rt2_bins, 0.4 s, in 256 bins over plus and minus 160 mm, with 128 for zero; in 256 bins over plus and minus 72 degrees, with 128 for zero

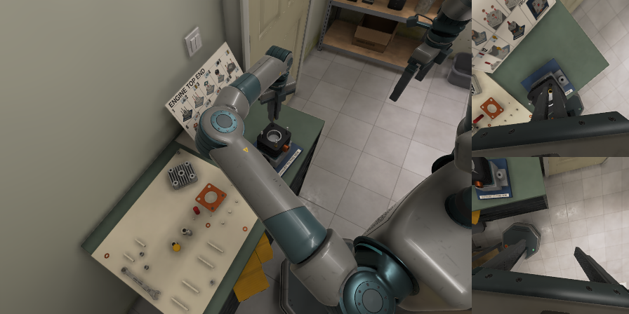R 354 -401 327, 0 0 -100, 0 -100 0, 128. L 622 -61 200, 0 0 -100, -26 -97 0, 10. Base. Camera 168 412 988, 44 -27 -86, -62 -78 -6

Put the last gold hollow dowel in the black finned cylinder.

0 128 128 128 128 128 128 0 128 128 124 128 128 128 255 128 128 128
